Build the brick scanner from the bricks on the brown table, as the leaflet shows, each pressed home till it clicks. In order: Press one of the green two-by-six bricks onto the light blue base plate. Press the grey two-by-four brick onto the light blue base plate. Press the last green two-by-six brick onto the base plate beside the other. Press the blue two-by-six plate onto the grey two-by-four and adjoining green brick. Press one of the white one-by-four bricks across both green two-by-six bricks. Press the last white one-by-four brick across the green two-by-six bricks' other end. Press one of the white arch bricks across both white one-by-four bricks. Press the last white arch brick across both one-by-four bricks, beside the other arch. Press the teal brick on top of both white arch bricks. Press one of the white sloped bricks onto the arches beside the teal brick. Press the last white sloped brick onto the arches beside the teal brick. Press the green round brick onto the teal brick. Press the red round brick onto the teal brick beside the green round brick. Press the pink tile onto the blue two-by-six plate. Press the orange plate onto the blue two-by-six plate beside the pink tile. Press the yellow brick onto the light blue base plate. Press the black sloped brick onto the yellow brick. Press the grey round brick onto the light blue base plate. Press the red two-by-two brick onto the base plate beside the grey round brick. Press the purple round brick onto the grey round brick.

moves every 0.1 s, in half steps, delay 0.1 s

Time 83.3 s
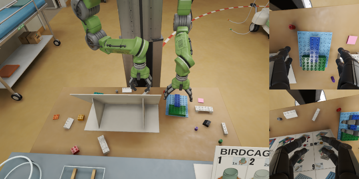C547 R500663408500600500598500480043t519470646i518529646m482529646r482470646e442614457 L554687408500600499599500483126t518574646i518426646m482427647r482574647e563610484

L506500482t500491500i500507500m500506500r500494500
L515500461500498500500t500486501i500512500m500511500r500489500
L526498437t500488500i500511500m500512500r500489500
L535500423501496498500t500492500i500510500m500511500r500489500
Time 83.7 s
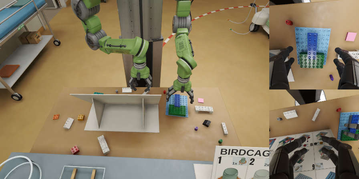C547 R500663409500600500598500480043t519470646i518529646m482529646r482470646e442614457 L556687403500600499599500484112t518563647i518435647m482435647r482565647e562612480

L546500412501494498500t500495500i500511500m500511500r500489500
L560498407500494500500t500496500i500511500m500511500r500489500
L576498409500494500500t500495500i500510500m500511500r500489500
L587498418500492500500t500494500i500511500m500511500r500489500
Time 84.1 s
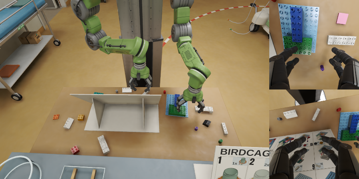C547 R500663408500600500598500480043t519470646i518529646m482529646r482470646e442614457 L567687384500600500599500487092t518556647i518448647m482449647r482552647e559615463

L596498433498492499500t500492500i500511500m500512500r500489500
L603498443498492499500t500492500i500511500m500512500r500489500
L605500450500494497500t500491500i500511500m500512500r500488500
L598500455500494497500t500491500i500505500m500505500r500495500
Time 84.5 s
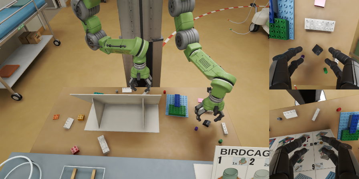C547 R500663408500600500598500480043t519470646i518529646m482529646r482470646e442614457 L587687370499600500600501493069t518546647i518461647m482463647r482539647e563615445

L584502461t500492500i500505500m500505500r500495500
L567504469t500489500i500504500r500496500
L546510480498498499500t500498500i500507499m500507499r500493499
L526514490t500499500i500502500m500501500r500498500
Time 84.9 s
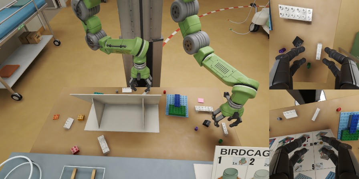C547 R500663408500600500598500480043t519470646i518529646m482529646r482470646e442614457 L604688363500600500600500495051t518534647i518468647m482469647r482532647e570613432

L510510497t500498500i500502500m500501500r500499500
Lt500496500i500499500m500498500r500501500
hold
hold
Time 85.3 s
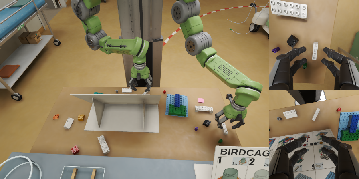C547 R500663408500600500598500480043t519470646i518529646m482529646r482470646e442614457 L606689362500600500600500496046t518532647i518470647m482470647r482530647e572613430

hold
L502520497500508500500t500494500i500505500m500505500r500495500
L505538494500514500500
L504540495500512500500t500494500i500505500m500505500r500495500
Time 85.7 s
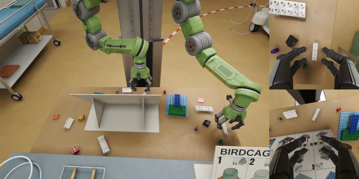C547 R500663408500600500598500480043t519470646i518529646m482529646r482470646e442614457 L606692361500600500600500492041t518528647i518471647m482472646r482528647e573613429

L503530500t500494500i500505500m500505500r500495500
L499516502t500494500i500505500m500505500r500495500
L499504502t500494500i500505500m500505500r500495500
Lt500494500i500505500m500505500r500495500
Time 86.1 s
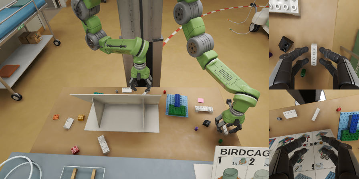C547 R500663408500600500598500480043t519470646i518529646m482529646r482470646e442614457 L607698360500600500599500489027t518521647i518477647m482478646r482522647e574614427

Lt500494500i500505500m500505500r500495500
Lt500494500i500505500m500505500r500495500
Lt500494500i500505500m500505500r500495500
Lt500494500i500505500m500505500r500495500
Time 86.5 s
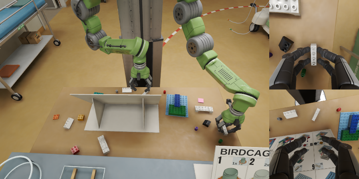C547 R500663408500600500598500480043t519470646i518529646m482529646r482470646e442614457 L607698361500600500599500489014t518513647i518483647m482484647r482516647e574614427

Lt500499500i500501500m500505500r500495500
Lt500497499i500502499m500501500r500499500
Lt500489495i500515494m500513495r500487495
Lt500480490i500528487m500525487r500475487
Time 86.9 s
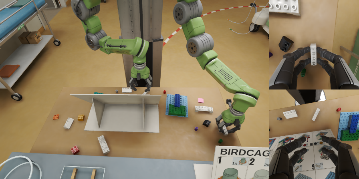C547 R500663408500600500598500480043t519470646i518529646m482529646r482470646e442614457 L607698361500600500599500489013t518512648i518483647m482485647r482514647e574614427

Lt500475486i500536480m500534480r500467480
L500498503m500533481r500469482
Li500534481
hold
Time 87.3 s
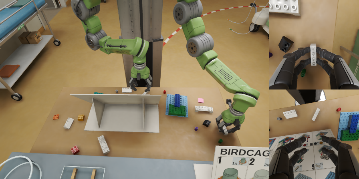C547 R500663408500600500598500480043t519470646i518529646m482529646r482470646e442614457 L607698361500600500599500489009t518510647i518485647m482487646r482512646e574614427

hold
L495482503
L487464507
L464458517
L437464529500502500500
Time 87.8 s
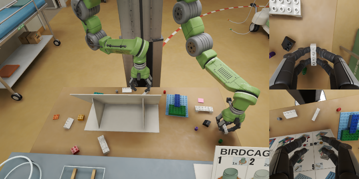C547 R500663408500600500598500480043t519470646i518529646m482529646r482470646e442614457 L606694361500600500599500489009t518510647i518485647m482487646r482512646e573614429

L412472541500506500500
L397480547500508500500
L390486553502508501500
L390488559502508501500
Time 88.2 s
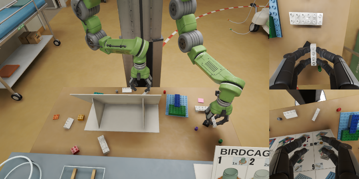C547 R500663408500600500598500480043t519470646i518529646m482529646r482470646e442614457 L590688368501600499599499485009t518510647i518485647m482487646r482512646e565616441

L398488565502508501500
L409490571502508501500
L429494569500506503500
L448504563500504503500
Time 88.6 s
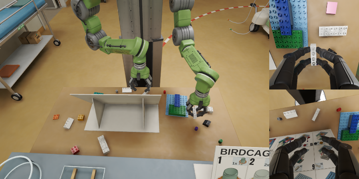C547 R500663408500600500598500480043t519470646i518529646m482529646r482470646e442614457 L569686381501600500598499480009t518510647i518485647m482487646r482512646e559616457

L470516542
L486524522
L495516506
hold
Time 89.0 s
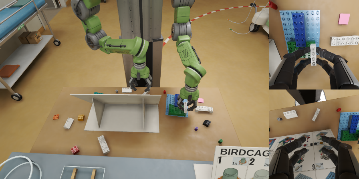C547 R500663409500600500598500480043t519470646i518529646m482529646r482470646e442614457 L561688390500600500598500478009t518510647i518485647m482487646r482512646e559616466

hold
L500500500
hold
hold
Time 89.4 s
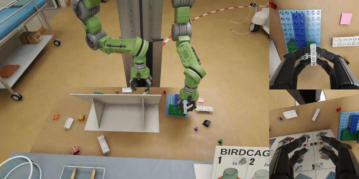C547 R500663408500600500598500480043t519470646i518529646m482529646r482470646e442614457 L561689390500600500598500478009t518510647i518485647m482487646r482512646e559616466

hold
hold
hold
hold
hold
L500500500
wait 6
L502500504500502500500
L502502507502504501500
L501504506
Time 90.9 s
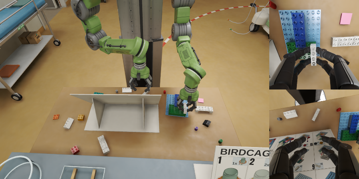C547 R500663408500600500598500480043t519470646i518529646m482529646r482470646e442614457 L561689390500600500597500478009t518510647i518485647m482487646r482512646e559616466

L500506503
L498506499
L500506497
L498504496
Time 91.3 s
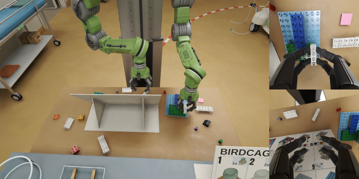C547 R500663408500600500598500480043t519470646i518529646m482529646r482470646e442614457 L561690391499600501597501477009t518510647i518485647m482487646r482512646e559616466

L500502497
L497502500
L499502504
hold
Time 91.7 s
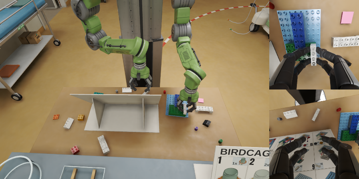C547 R500663408500600500598500480043t519470646i518529646m482529646r482470646e442614457 L561691390499600501597501477009t518510647i518485647m482487646r482512646e559616466

L503502505
L503502502
L503502500
L500502497
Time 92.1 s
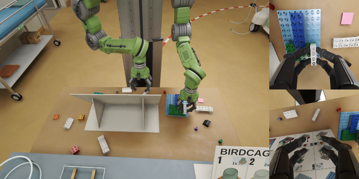C547 R500663408500600500598500480043t519470646i518529646m482529646r482470646e442614457 L561691391499600501597501477009t518510647i518485647m482487646r482512646e559616466

hold
L498508499
L500514500
L500518503
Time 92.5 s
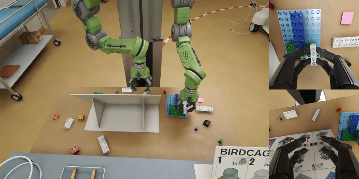C547 R500663408500600500598500480043t519470646i518529646m482529646r482470646e442614457 L561691390499600501597501477009t518510646i518485646m482487646r482512646e559616466

L500520503
L500518503
hold
L500510503
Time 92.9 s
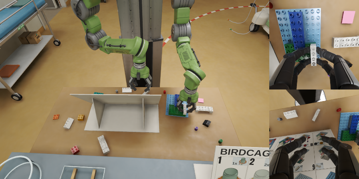C547 R500663409500600500598500480043t519470646i518529646m482529646r482470646e442614457 L561692390499600500597501476009t518510646i518485646m482487646r482512646e559616465

L500502503
L500500503
hold
hold
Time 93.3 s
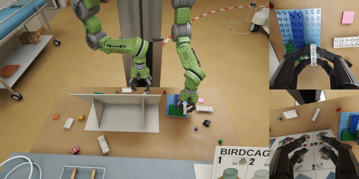C547 R500663408500600500598500480043t519470646i518529646m482529646r482470646e442614457 L561692390499600501597501476009t518510646i518485646m482487646r482512646e559616466

hold
Lt500487494i500518492m500517492r500483492
L500500500t500499500i500501500m500501500r500499500
Lt500501500i500499500m500499500r500501500
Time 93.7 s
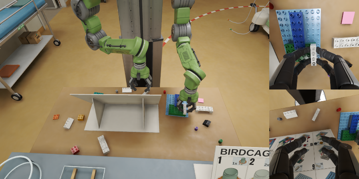C547 R500663408500600500598500480043t519470646i518529646m482529646r482470646e442614457 L561692391499600501597501477011t518511647i518484647m482486646r482513646e559616466

L500498500t500501500i500499500m500499500r500501500
L500496500t500502500i500499500m500499500r500501500
L500490500t500502500i500498500m500498500r500502500
L501472498t500510500i500493500m500492500r500508500
L505454491t500509500m500493500
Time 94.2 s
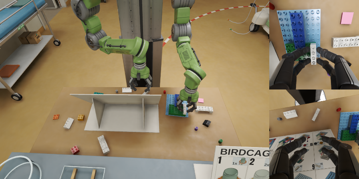C547 R500663408500600500598500480043t519470646i518529646m482529646r482470646e442614457 L561690391499600501597501477017t518514647i518481647m482483647r482515646e559616466

L517446465i500497499m500496500r500505500
L535452439i500501499
L563470420i500502500m500501500
L586488422
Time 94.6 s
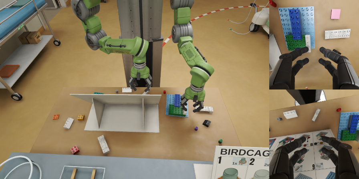C547 R500663409500600500598500480043t519470646i518529646m482529646r482470646e442614457 L566680382499600501597501476029t518522647i518477646m482477647r482522646e559615460

L610494454
L625496493498500499500
L627496526
L620498538498500496500
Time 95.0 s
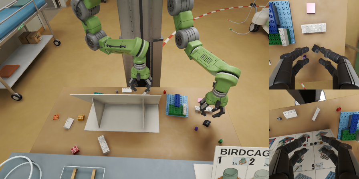C547 R500663408500600500598500480043t519470646i518529646m482529646r482470646e442614457 L590679374499600501597502477028t518522647i518478647m482478647r482522646e563614446

Re500502500 L603500540e515490497
L585506534
L558512523
L536516513
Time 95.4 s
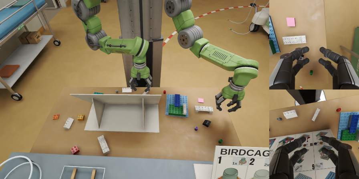C547 R500663408500600500598500480043t519470646i518529646m482529646r482470646e442614457 L610680382499600500597501477028t518522647i518478647m482478647r482522646e566613445

L515512507
hold
hold
hold
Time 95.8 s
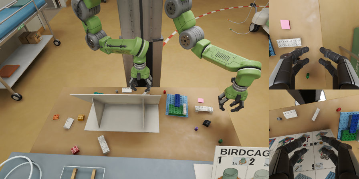C547 R500663408500600500598500480043t519470646i518529646m482529646r482470646e442614457 L613682383500600500597500477028t518522647i518478647m482478647r482522646e568613444

hold
B499500500
B491501500
B476502500
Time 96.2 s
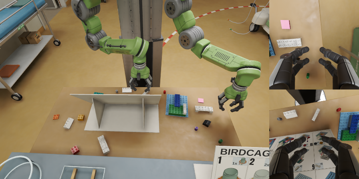C547 R500663408500600500598500480043t519470646i518529646m482529646r482470646e442614457 L613682383500600500597500477028t518522647i518478647m482478647r482522646e568613445

B462503499
B454503499
B455504499
L498498506 B465503500
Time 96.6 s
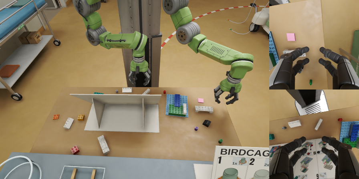C547 R499663424500600500598500480043t519470646i518529646m482529646r482470646e440614470 L612682398500600500597500476028t518522647i518478647m482478647r482522646e566613458

B483502500
hold
hold
hold
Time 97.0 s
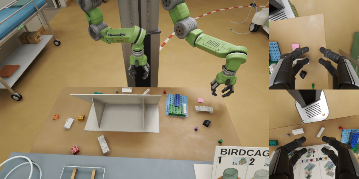C547 R499663432500600499598500480043t519470646i518529646m482529646r482470646e441614480 L611681406500600500597500476028t518522647i518478647m482478647r482522646e566613467

hold
hold
hold
hold
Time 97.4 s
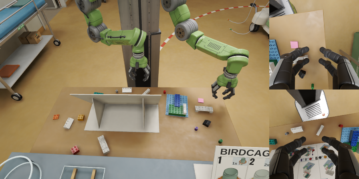C547 R499663430500600500598500480043t519470646i518529646m482529646r482470646e440614479 L611682405500600500597500476028t518522647i518478647m482478647r482522646e566613467

hold
hold
hold
R506520499500510500500t500499500i500502500m500502500r500499500
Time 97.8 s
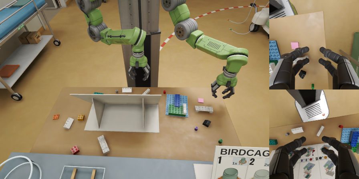C547 R499663431500600500598500480043t519470646i518529646m482529646r482470646e441614480 L611682405500600500597500476028t518522647i518478647m482478647r482522646e566613467

R514544501500522500500
R523566500500540500500
R525580497500554500500
R526582495498558499500
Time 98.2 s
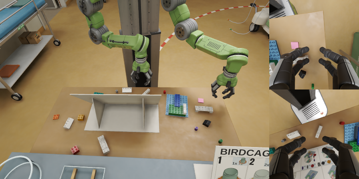C547 R502673430499600500592501460046t519469646i518531646m482531646r482470646e442617478 L611682405500600500597500476028t518522647i518478647m482478647r482522646e566613467

R524576496500552497500
R515558497500532497500
R507540501498514499500
R502520501
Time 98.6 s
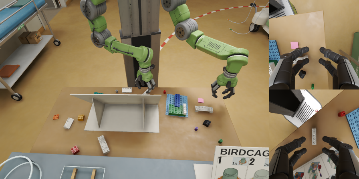C547 R507688429500600500576501435046t519469646i518531646m482531646r482469646e445621475 L612682405500600500597500476028t518522647i518478647m482478647r482522646e566613467

hold
R499500502
hold
hold
hold
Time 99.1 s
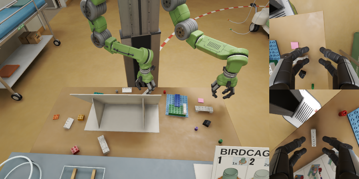C547 R507690429500600500575500434046t519469646i518531646m482531646r482469646e445621474 L611682405500600500597500476028t518522647i518478647m482478647r482522646e566613467

hold
hold
R498498503
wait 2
R499500502
hold
R499510502t500505500i500496500m500496500r500504500
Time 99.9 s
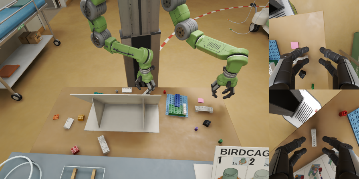C547 R507690429500600500575500434046t519469646i518531646m482531646r482469646e444621474 L611682405500600500597500476028t518522647i518478647m482478647r482522646e566613467

R499530502501498498500
R499540502t500505500i500496500m500496500r500504500
R499536502500498500500t500505500i500496500m500496500r500504500
R499524502t500505500i500496500m500496500r500504500
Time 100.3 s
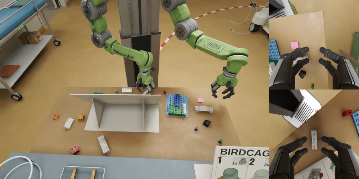C547 R507695430500600501576500435037t519474646i518527646m482528646r482473646e445621474 L611682405500600500597500476028t518522647i518478647m482478647r482522646e566613467

Rt500505500i500496500m500496500r500504500
Rt500505500i500496500m500496500r500504500
Rt500504500i500496500m500496500r500504500
Rt500504500i500496500m500496500r500504500
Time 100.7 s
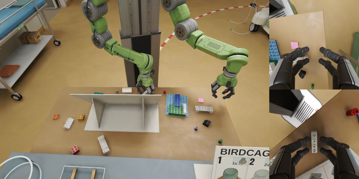C547 R506698430500600500576500435026t519481646i518523646m482523646r482478646e445622474 L611682405500600500597500476028t518522647i518478647m482478647r482522646e566613467

Rt500504500i500496500m500496500r500504500
Rt500504500i500496500m500496500r500504500
Rt500504500i500496500m500496500r500504500
Rt500504500i500496500m500496500r500504500
